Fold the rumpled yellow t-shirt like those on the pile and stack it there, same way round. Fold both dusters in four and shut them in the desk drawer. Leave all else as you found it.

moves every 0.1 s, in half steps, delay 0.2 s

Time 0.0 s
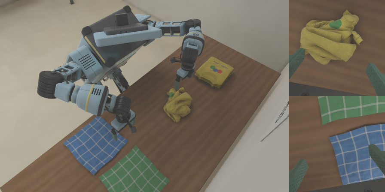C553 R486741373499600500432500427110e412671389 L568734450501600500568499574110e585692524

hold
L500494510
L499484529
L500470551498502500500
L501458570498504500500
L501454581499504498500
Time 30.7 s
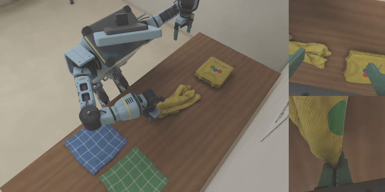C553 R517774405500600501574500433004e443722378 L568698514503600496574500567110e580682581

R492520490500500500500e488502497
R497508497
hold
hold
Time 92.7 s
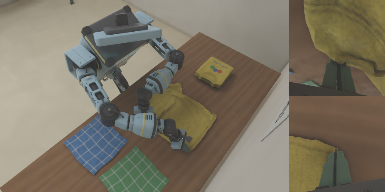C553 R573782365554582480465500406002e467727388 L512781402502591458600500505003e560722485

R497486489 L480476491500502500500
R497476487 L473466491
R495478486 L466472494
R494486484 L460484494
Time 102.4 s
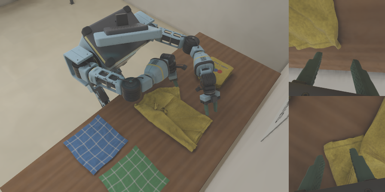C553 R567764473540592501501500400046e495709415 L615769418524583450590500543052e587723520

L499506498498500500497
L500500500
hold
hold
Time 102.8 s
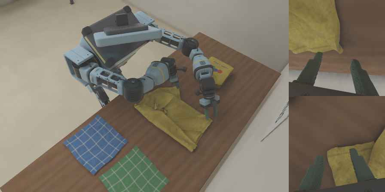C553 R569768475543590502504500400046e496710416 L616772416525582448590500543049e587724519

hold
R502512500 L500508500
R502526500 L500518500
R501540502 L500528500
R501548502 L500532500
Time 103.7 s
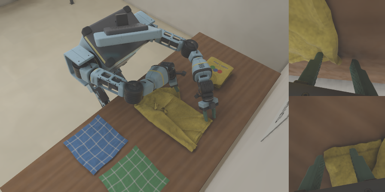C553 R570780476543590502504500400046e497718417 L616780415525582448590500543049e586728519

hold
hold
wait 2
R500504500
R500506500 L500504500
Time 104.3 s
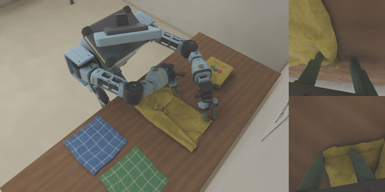C553 R570781476543590502504500400046e497718417 L616780415525582448590500543049e586728519

R500506500 L500506500
R500506500500500500490 L500506500502500500491
R500506500 L498506500
R500506500500500500490 L496506499500500500481
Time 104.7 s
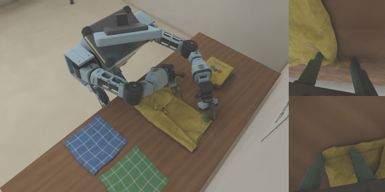C553 R570782476543590502504500400046e497719417 L616781415525582448590500543049e586728519

R500506500500500500490 L496506499
R500506500500500502490 L496506499502500500490
R498506500500500502490 L495506497
R500506502500500500490 L497506497502500500490
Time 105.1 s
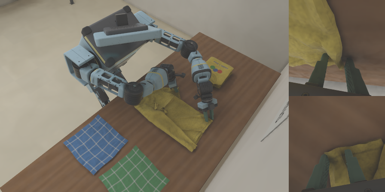C553 R570782475543590501504500400020e497719417 L615780415524582448590501543020e586728519

R500506502502500500490 L495508497
R500506502502500500492 L496508499500500498495
R500506500500500502495 L494506499500500500495
L494508499502500500500
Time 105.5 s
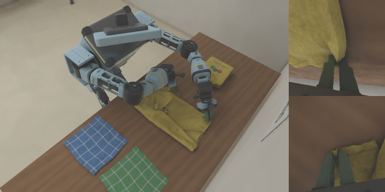C553 R569782476543590501504500400008e497719417 L614780414524582448590500543003e586728518

L497508497
R500506500502500500500
hold
R500506500500500500490
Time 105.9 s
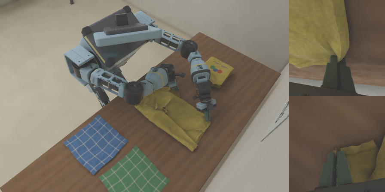C553 R569782476543590501504500400004e497719417 L613780414525582448590500543003e586728518

hold
hold
R497494495 L497502497
R494478492501498502500 L497498495
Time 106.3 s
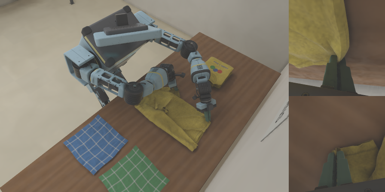C553 R569782476543590501504500400004e497719417 L613780414525582448590500543003e586728518

R491456487 L496490493
R487444485 L494482492
R479446476 L492478490
R472452471e478466470 L493482488
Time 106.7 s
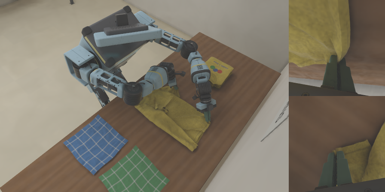C553 R567772473542591502504500400004e495715413 L612778413524582448590500543003e585727517

R469456466e472468464 L491484486
R467458465e466472461 L489484485
R464466460 L488486483
R461476458500500502500 L486492482
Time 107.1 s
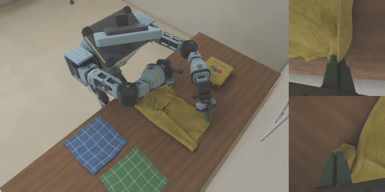C553 R561764466542591502504500400004e489708406 L610775410524582448590500543003e584725514

R459480455 L486492482
R458482455 L486494482
R458490455 L486496482
R458498453e450494461 L486500482
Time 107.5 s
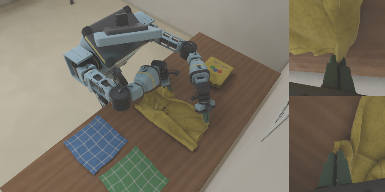C553 R552759456542591502504500400004e479706396 L607773406524582448590500543003e582724511

R456504452 L486502482
R456506452 L486504482
R459516455 L484508482
R461524458 L488512483
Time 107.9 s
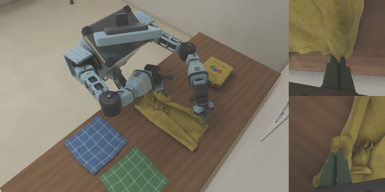C553 R542759446542591502504500400004e467706388 L604773402524582448590500543003e580724507

R462532460 L488514483
R464536462e450518476 L487514485
R472546471e463520483 L488518489
R482552479e478526490 L494522492
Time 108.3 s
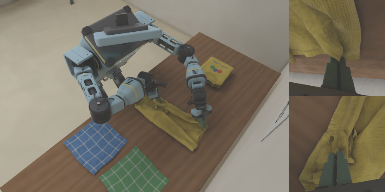C553 R534765437542591502504500400004e456710382 L601776398524582448590500543003e577725503

R489546487 L499520496
R492534492 L499512496
R495520495 L496510499
L498502500
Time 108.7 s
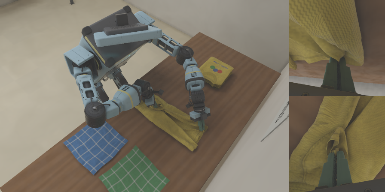C553 R530775434542591502505500400004e452715380 L600780397524582448590500543003e576727501

hold
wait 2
R500498500500500500518 L499502498500500500513
R500496500 L495500495
hold
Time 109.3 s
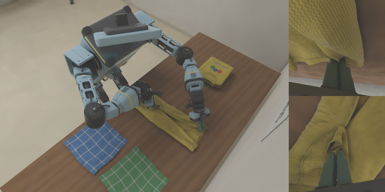C553 R530776433542591502504500400007e452716380 L600780397524582448590500543012e576728501

hold
hold
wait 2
R496480499500500500503 L492492492
R491456496500500500507 L483480486500500500505
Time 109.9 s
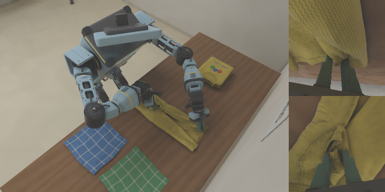C553 R530775433542591502504500400022e452715380 L599780396525582448590500543016e575727501

R487430493 L478452488
R486414490500500500507e478450497 L480430497500498502508
R488424491500504502500e482452498 L490434508499490506500
R490444489501508506508e491462502 L497452514499484512504e507484506
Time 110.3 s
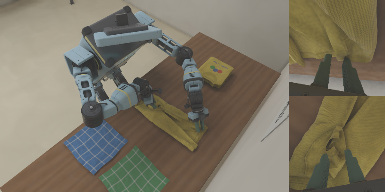C553 R528764432542591502504500400035e448708379 L596772394525582448590500543025e575723500

R495460486502510509500 L504468515496478517500e511484515
R497470485502512509508 L506482518495474519503e512486517
R497474485502514509500 L505482520495472521500e511494513
R497474487502514509507 L505482520495472521504
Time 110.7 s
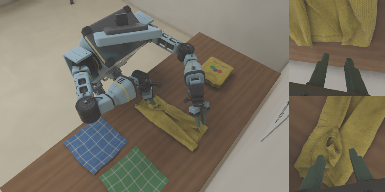C553 R526752430538593501498501400050e447701380 L595763397524583449583510555032e577719502

R497476487502512509500 L507484520495472521500
R497474487502512509508 L505484520495472519504
R499474485502514509500 L507482520497470520500
R497474487502514509508 L506482518495472521504
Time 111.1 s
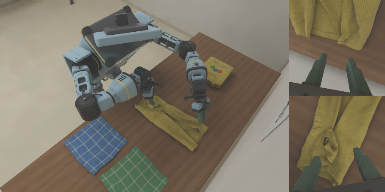C553 R526746426532595498488502401065e447697380 L597759402521585451567525570040e580718506

R497474487502514509500 L506482518495472521500
R497474487502512509508 L505482520495472519503
R497474487502512509500 L505482520495472519500
R497474485502514509508 L506482518495472521504
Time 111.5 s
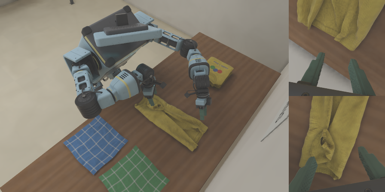C553 R525740423524597497476503403083e448694382 L598754407518586452542537583047e582717509

R497474487502514511500 L506482518495472521500
R497474487502512511508 L505482520497472520504
R497472487500512508500 L507482520495472519500
R497474487500514508508e504478509 L506482518495472521503
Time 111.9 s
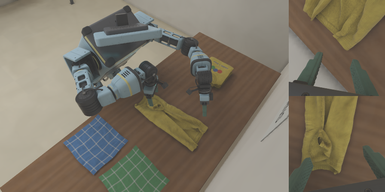C553 R524734421517598497468502405097e450691383 L599751410515587452520545587055e584716513

R497474487502514509500e504478509 L506484518495472521500
R497474487502512509503 L506482518495472519500
R497480489502510507500 L503486515496478516500
R498486493501508504500 L502490511497486512500
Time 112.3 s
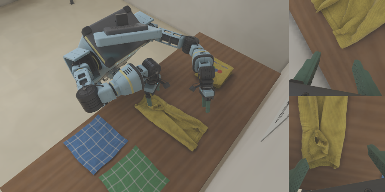C553 R524728418510599496458501409109e451686385 L600747414512587452493549587058e586716516

R499492496 L501496504499492506500
L502500500500498502503
R500500500
hold
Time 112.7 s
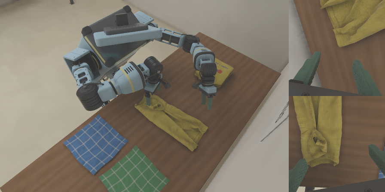C553 R523726416508600496454500411110e451686385 L601745416510587451481550585061e586716518

hold
hold
R510508492499498498500 L500504498499494504500
R521518480499494494492 L501510494498486510497
R534530469498492489500 L502516492497480514500
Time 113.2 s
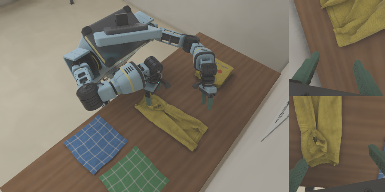C553 R524726416508600496455500411110e451686385 L601745416510587451479550584061e586716517

R542534461497490487486 L502520490496476517500
R545538459497488487500 L503522488495474521500
R545538458497488485494e502528492 L503522488495474521500
R545538458496488485500e499522494 L503522488493474519500
